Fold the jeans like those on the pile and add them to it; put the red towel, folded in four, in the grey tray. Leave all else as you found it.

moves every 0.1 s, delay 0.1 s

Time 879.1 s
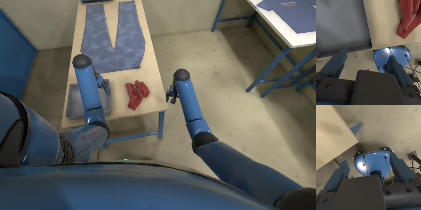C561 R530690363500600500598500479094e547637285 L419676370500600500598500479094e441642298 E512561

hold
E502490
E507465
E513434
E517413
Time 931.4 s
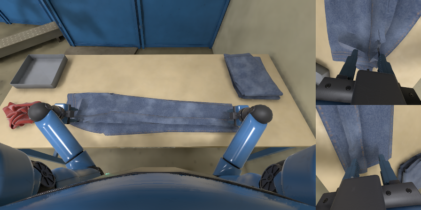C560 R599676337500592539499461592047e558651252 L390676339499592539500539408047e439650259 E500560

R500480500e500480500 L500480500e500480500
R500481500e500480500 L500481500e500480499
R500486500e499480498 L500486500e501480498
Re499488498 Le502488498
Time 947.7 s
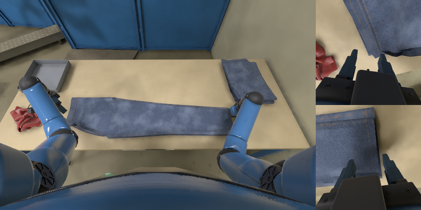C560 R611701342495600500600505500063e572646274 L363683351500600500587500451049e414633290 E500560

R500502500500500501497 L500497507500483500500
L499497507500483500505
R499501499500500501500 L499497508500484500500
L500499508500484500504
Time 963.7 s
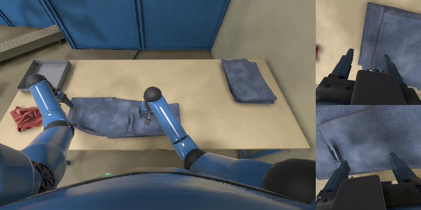C560 R494686342491599506600509501094e541646273 L363691359503600500600497501066e411628296 E500560

R531497500500500499500 L501507500
R532498501500500498500 L501507500500500499497
R534499501 L501507500
R535498501 L500507500
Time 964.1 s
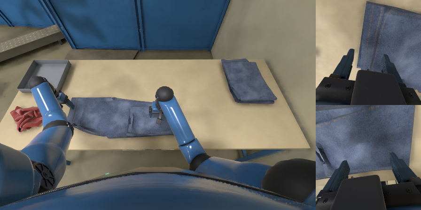C560 R507685342493600506600507501094e545648270 L364694359505600500600495501063e410627297 E500560

R536498501501500499500 L500506501
R537498502501500498500 L501505500
R539499502 L501505500500500499500
R539499502 L501506500
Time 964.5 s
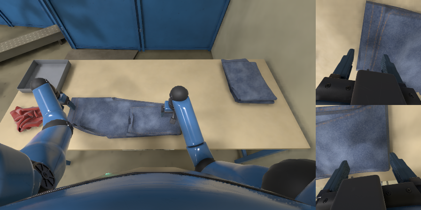C560 R525684343494600507600506501094e551649266 L364697359505600500600495500063e410626297 E500560

R541499502501501499500 L500505501
R543499503501501498500 L501505500
R544499503 L500503500
R545499503500500498500 L500503500500500499500
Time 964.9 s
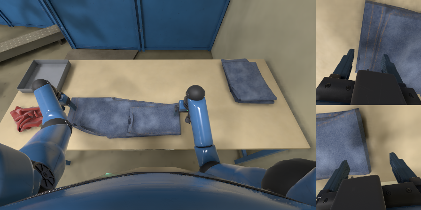C560 R544684344495600508600505500094e555650264 L364699360506600500600494501063e410626298 E500560

R546499504 L500503500
R547499505501500498500 L501503500
R549500505 L501503500
R551500504 L501503500500500499497
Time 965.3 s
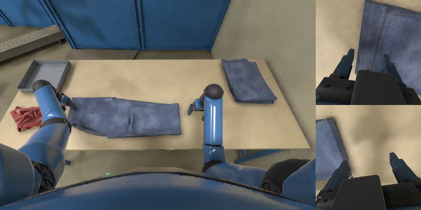C560 R562684346497600508600503501094e557650265 L364701360507600500600493501063e409625298 E500560

R553499504501500498500
R553499505 L500501500
R551499505
R546500505 L500500500500500499500
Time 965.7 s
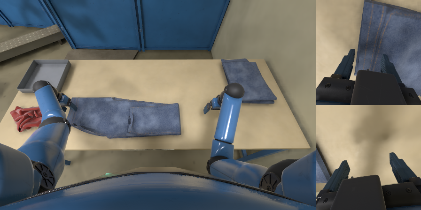C560 R585684348498600509600502501094e562649269 L364702360508600500600492501060e408624299 E500560

R538500504500500498500
R529499503
R515499501
R504499501
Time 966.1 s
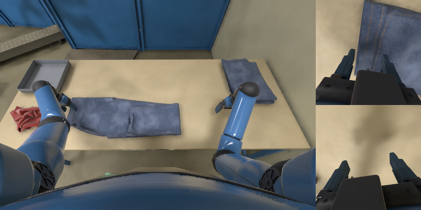C560 R600684349499600509600501501094e568647274 L364702360508600500600492501060e408624299 E500560

R500500500
hold
L500501500
L500504500
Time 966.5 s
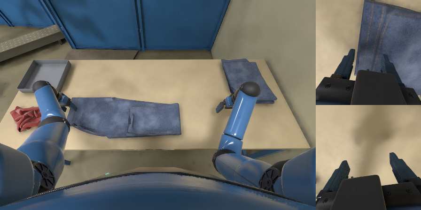C560 R600684349500600509600500501094e568647274 L364702360508600500600492501060e408624299 E500560

L501508499
L501510499
L500510500
L499506500500500501500
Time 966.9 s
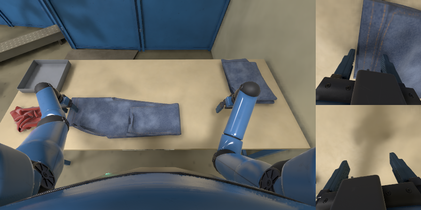C560 R600684349500600509600500501094e568647274 L365706360508600500600492501060e407622300 E500560

hold
hold
hold
L500500500
L500501500
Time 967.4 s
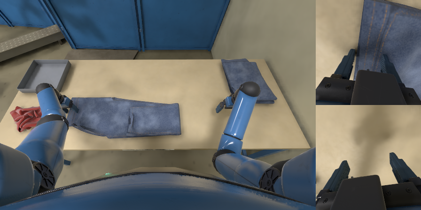C560 R600684349500600509600500501094e568647274 L364707359508600500600492501060e407623300 E500560

L500502500
hold
L501501500
hold
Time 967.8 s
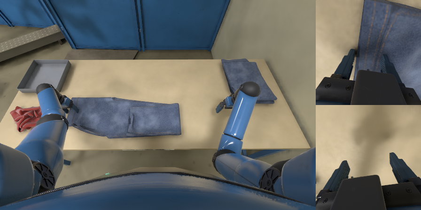C560 R600684349500600509600500501094e568647274 L364707360508600500600492501060e407622300 E500560

L500501500
L500502500
hold
hold
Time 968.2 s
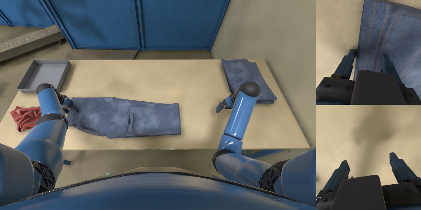C560 R600684349500600509600500501094e568647274 L364708360508600500600492501060e407622301 E500560

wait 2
L501502500500500500496
L502502500
L503502500
L504502499
L503502499500500500496
L503502500
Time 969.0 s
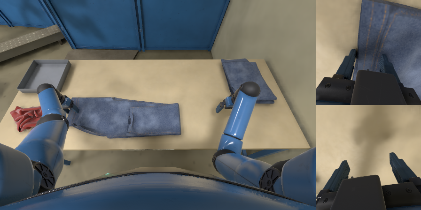C560 R600684349500600509600500501094e568647274 L365708360508600500600492501056e407623300 E500560

L503503500499500500496
L504503500
L504502499500500500496
L504503499
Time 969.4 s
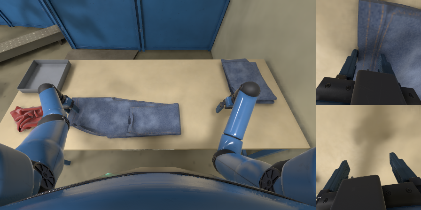C560 R600684350500600509600500501094e568647274 L367708360508600500600492500045e408623300 E500560

L503503499500500500496
L503503499
L503504499500500501496
L504503499
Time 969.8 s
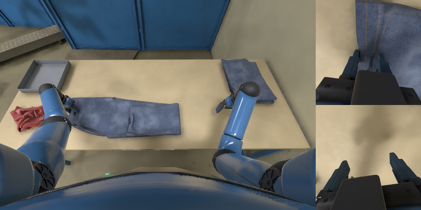C560 R600684350500600509600500501094e568647274 L367708360508600500600492500041e409624300 E500560

L504504499499499500496
L504504499
L504503499500500500496
L504504499
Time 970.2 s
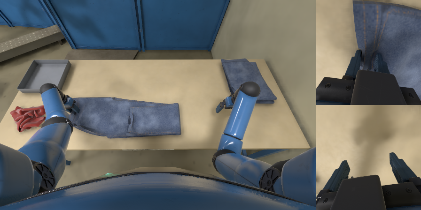C560 R600684350500600509600500501094e568647274 L369707360508600500600492501030e410626299 E500560

L504504499500500500496
L504503499
L504503499499500500496
hold
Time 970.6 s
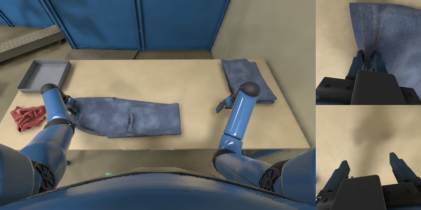C560 R600684350500600509600500501094e568647274 L370707360508600501600492501027e411627298 E500560

L502504500500500500496
hold
L501504499500500499496
hold
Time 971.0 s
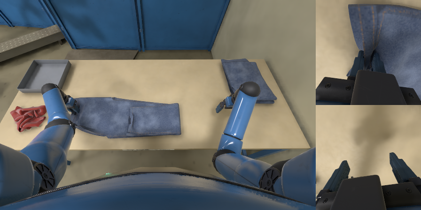C560 R600684350500600509600500501094e568647274 L370707360507600501600493501020e411627298 E500560

L502505499499500500496
L502504499
L502505499500500499496
L502505499500500499500
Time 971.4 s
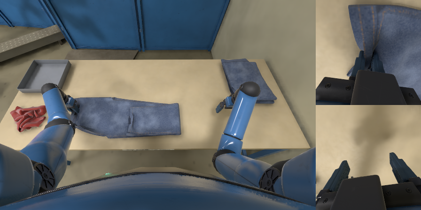C560 R600684350500600509600500501094e568647274 L370707360507600500600493501016e411627298 E500560

L501505499499500500496
hold
L501505499500500500496
hold
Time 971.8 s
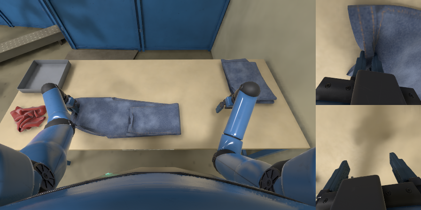C560 R600684350500600509600500501094e567647274 L370707360507600500600493501013e411627298 E500560

L500506499500500499496
hold
L500506499499500500500
hold
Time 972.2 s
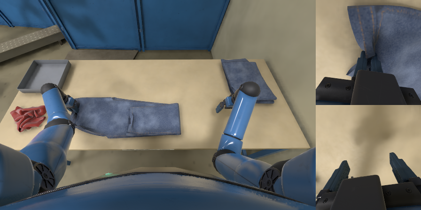C560 R600684350500600509600500501094e567647275 L370707360508600501600492500012e411627299 E500560

L500506499500500500497
hold
L500506499500500500497
L501504499
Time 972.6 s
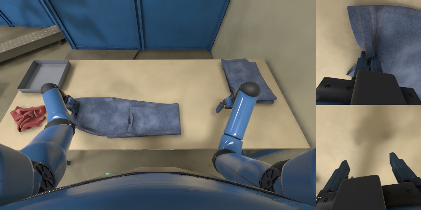C560 R600684350500600509600500501094e567647274 L370707360508600501600492500011e411627298 E500560

L504499499500500502500
L507492499500500503497
L511484500501500503500
L514478499502500504500
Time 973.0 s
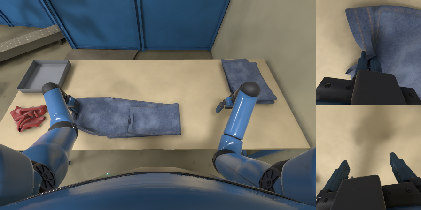C560 R600684349500600509600500501094e568647274 L373704360505600501600495500010e417632294 E500560

L517474499502500505500
L519473499503500504500
L520474500504499502500
L520475500504500501500
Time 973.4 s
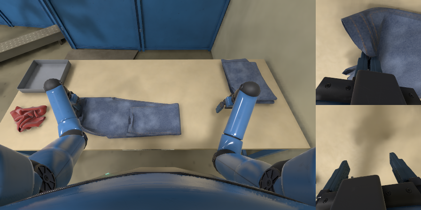C560 R600684349500600509600500501094e568647274 L379694360499600504600501500010e422637290 E500560

L521475500504500500500
L523476500504500500500
L524477500504500501500
L524478500504500501500
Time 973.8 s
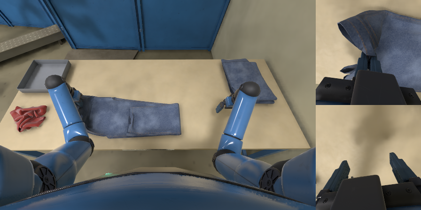C560 R600684349500600509600500501094e568647274 L388684360498599511600502501010e428641285 E500560

L524480500504500500500
L526482500505500500500
L527482500505500500500
L527483500505500500500
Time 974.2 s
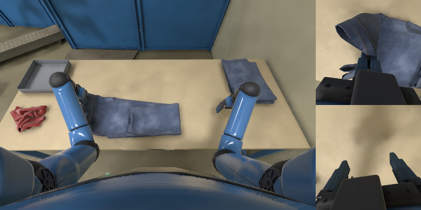C560 R600684349500600509600500501094e568647274 L399675360496598517600503501010e433644281 E500560

L528483500505500501500
L528485500505500501500
L526487500504500500500
L523490500504500500500
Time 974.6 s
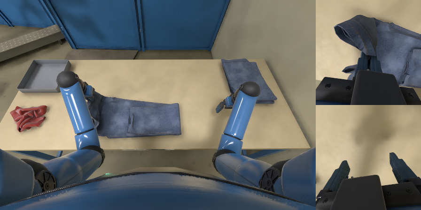C560 R600684349500600509600500501094e568647274 L413667360495597525600505502010e439646277 E500560

L518492500503501500500
L512495500502501500500
L505497500
hold
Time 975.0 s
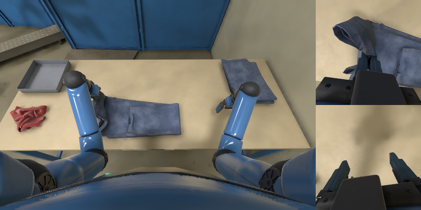C560 R600684349500600509600500501094e568647274 L420664360495596529600505501010e441647275 E500560

hold
hold
hold
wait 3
L505495500502500500500
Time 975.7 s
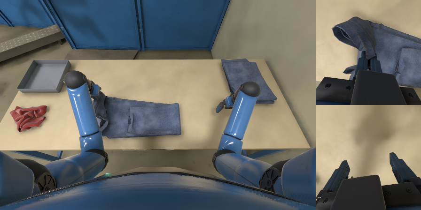C560 R600684349500600509600500501094e568647274 L420664360495596529600505501010e441647275 E500560

L511489500503500500500
L516484499504500501500
L520481499504500501500
L523480500505500501500
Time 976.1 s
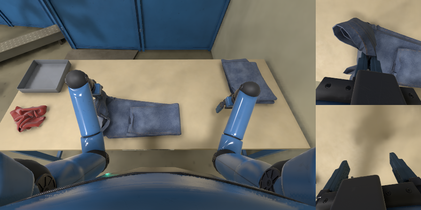C560 R600684349500600509600500501094e568647274 L425659360494594533600506502010e443647274 E500560

L526480500506500501500
L527482500506500501500
L527484500506500501500
L528487500506500501500
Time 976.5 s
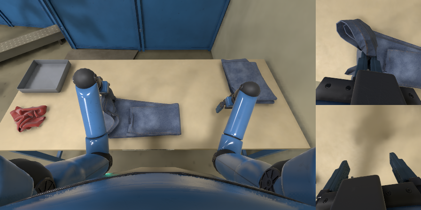C560 R600684349500600509600500501094e568647274 L436651360492591541600508502010e447648273 E500560

L528490500506500501500
L528493500505500501500
L529497500
L531500500501500501500
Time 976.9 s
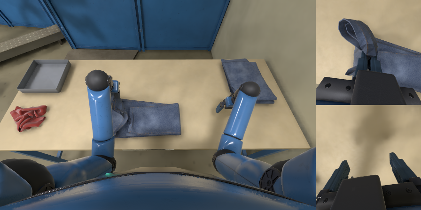C560 R600684349500600509600500501094e568647274 L449648360490588547600509503010e451648271 E500560

L532501500
L532501500
L532502500499500500500
L532502499
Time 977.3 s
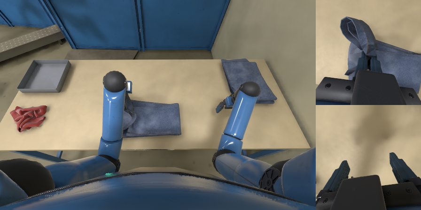C560 R600684349500600509600500501094e568647274 L463648360489587547599510504010e455648272 E500560

L532502500
L531503500499501501500
L529504500498500501500
L528506500496500501500
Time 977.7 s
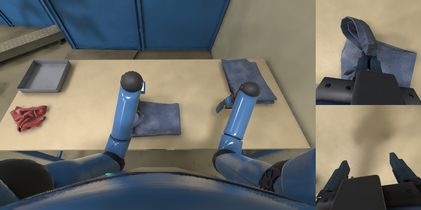C560 R600684349500600509600500501094e568647274 L476650360488588546599512503010e460646275 E500560

L528510500494500501500
L527513500493499501500
L526516500493499502497
L526518500494500502500
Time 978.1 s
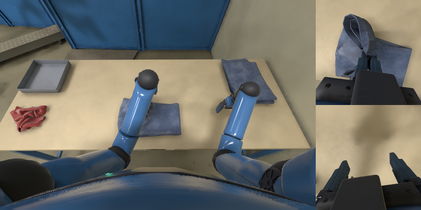C560 R600684349500600509600500501094e568647274 L487654360486591538599514503010e464644278 E500560

L526520499494500501500
L525521499493499501500
L524521500493499501500
L523521500493500502500
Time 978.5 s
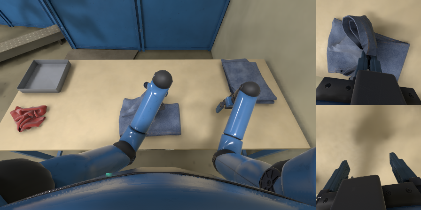C560 R600684349500600509600500501094e568647274 L499665360482595527598517503009e471641283 E500560

L522521500493500502500
L522521499494499501500
L521522499494499501500
L520522500494500501500
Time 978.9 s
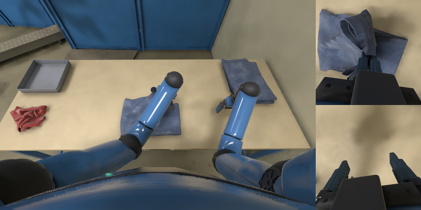C560 R600684349500600509600500501094e568647274 L508673360480596518598520503009e475638286 E500560

L520522500494500501500
L519523500495499501500
L519524500495499501500
L517523499495500500500
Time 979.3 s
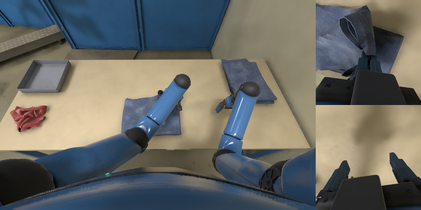C560 R600684349500600509600500501094e568647274 L517684360477597509597523502009e482633292 E500560

L514520500495500500500
L511516500496500500500
L509512500497500500500
L505506499499500500500
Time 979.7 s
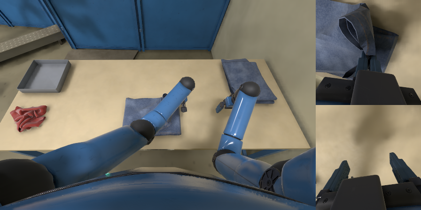C560 R600684349500600509600500501094e568647274 L523693360476597501597524501009e487626297 E500560

hold
L500500500
hold
L500499500
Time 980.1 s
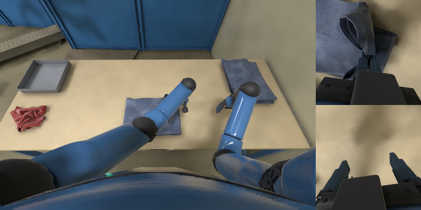C560 R600684349500600509600500501094e568647274 L524695360476597501597524500009e489624299 E500560

hold
hold
hold
L502503500500500498500
L505507500500500495500
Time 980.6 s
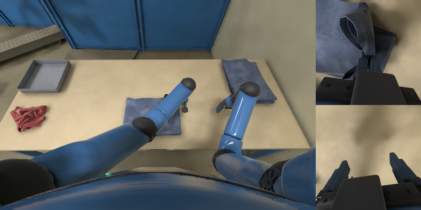C560 R600684349500600509600500501094e568647274 L524696360477597501597523500009e489624299 E500560

L505507500499500494500
L504505500499500495500
L503502500500500495500
L502501500500500494512
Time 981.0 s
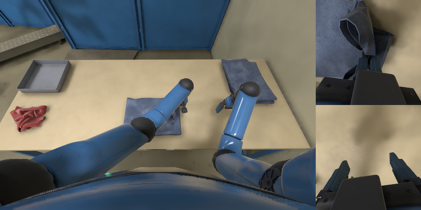C560 R600684349500600509600500501094e568647274 L526698360483599500599517500009e488625299 E500560

L501500499500500494500
L501499499500500495525
L501499500500500494500
L501499500500500494537
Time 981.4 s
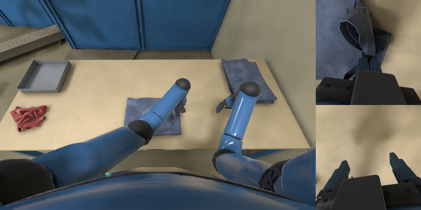C560 R600684349500600509600500501094e568647274 L526698360491600500600509501009e485628297 E500560

L501499500500500494500
L500498500500500495540
L500498499500500495528
L500496500500500494529
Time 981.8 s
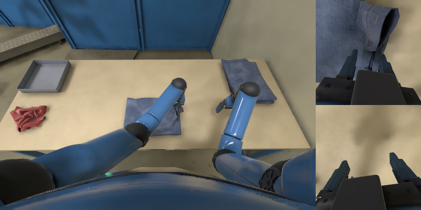C560 R600684349500600509600500501094e568647274 L527697360501600500600499501062e481631295 E500560

L499494500500500494500
L499493500500500495517
L500492500500500495500
L499493499500500495500
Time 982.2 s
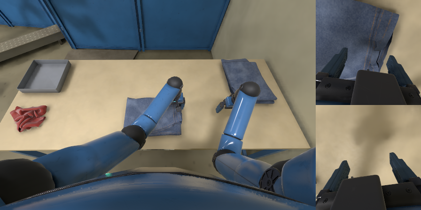C560 R600684349500600509600500501094e568647274 L526694360509600500600491501094e478633293 E500560

L499495499
hold
hold
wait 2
L500500500
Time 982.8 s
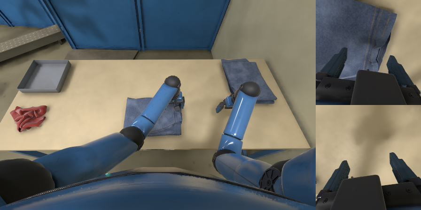C560 R600684349500600509600500501094e568647274 L526693360511599500599489501094e477634293 E500560

hold
R498499500501500500500 L499498500
R491499500502500501500 L495492499
R483500500503500501500 L489486498
R475500500504501501500 L484485497499500499500
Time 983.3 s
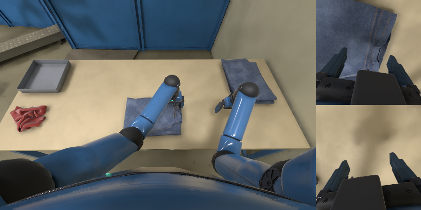C560 R596684349499599512600501501094e566647272 L524690360511599500599489501094e475635292 E500560

R469500500505501502500 L479487496
R465500500505500502500 L474492495499500500500
R463500499504500503500 L471498494498500500500
R463501499504500503500 L470500495497500499500
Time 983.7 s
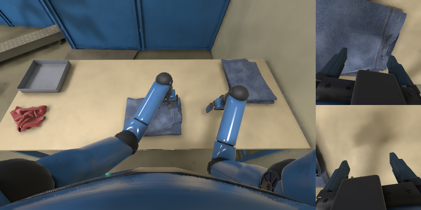C560 R583684349497598518600503500094e563649267 L515686358512599499599488501094e471638290 E500560

R463502500505500503500 L469501495497501499500
R463503500505500503500 L467501494497501499500
R463503500504501503500 L466501494497500500500
R463504500504501503500 L464502494497500500500
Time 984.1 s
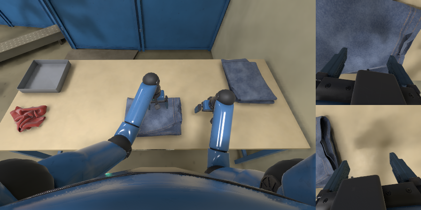C560 R565685349493597525600508499094e558650259 L499687356514599494599486501094e463642286 E500560

R463504500505500503497 L463503495497501499500
R464505499505500503500 L462504495497501499500
R464505500505500503500 L460504494497500500497
R465505500505500503500 L459505494497500500500
